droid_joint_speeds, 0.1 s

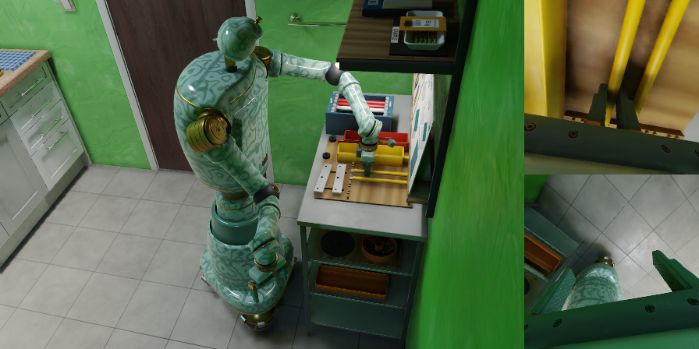R joints 37 -11 67 109 94 139 83, 322 -472 -3, 0 0 -100, -50 -86 0, 110. L joints 83 23 -99 78 105 -88 89, 529 122 33, 1 1 -100, 9 -100 0, 14. Torso joints 325. Base. Camera 712 -1288 1255, -31 69 -65, 94 33 -10

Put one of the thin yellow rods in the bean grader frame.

[0.00, 0.00, 0.00, 0.01, 0.00, 0.00, 0.00, 0.00, 0.36, 0.36, 0.02, 0.62, 0.32, -0.31, 0.31, 0.92, 0.000, 0.000, 0.000, 0.00]
